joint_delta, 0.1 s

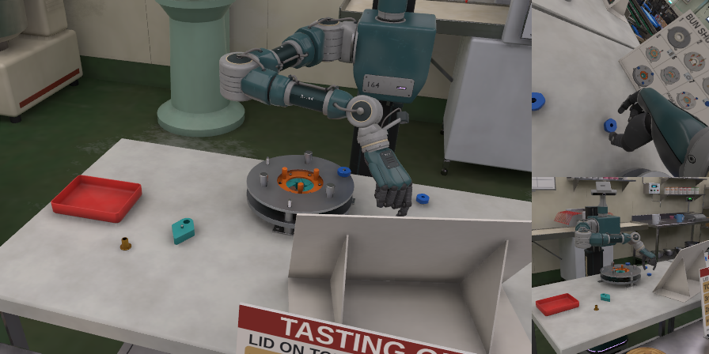R joints 87 31 -92 110 62 -57 40, 512 68 52, 3 0 -100, 69 72 2, 25, tips 14 19 124, 16 75 126, 7 44 67, -10 42 59, -22 41 53. Torso joints 628. Base. Camera 1511 37 718, -83 -21 -52, -26 97 2

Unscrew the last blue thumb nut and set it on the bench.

R534546527527600498399501t500499500i499500500m499500506r500499505l501499504 B500500500
